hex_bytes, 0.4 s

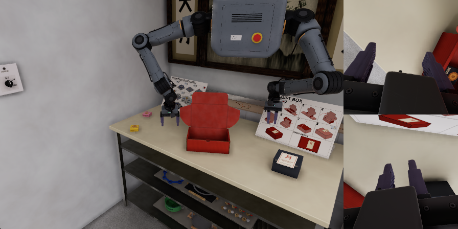R 595 588 1256, 0 99 -12, 91 -5 -41, 27. L -21 599 1276, 0 96 27, 100 0 1, 83. Base. Camera 1533, -1 39 92, 100 2 0

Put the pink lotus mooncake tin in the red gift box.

800800800800800800B61BD559A93B8C680C52F1EB800800800
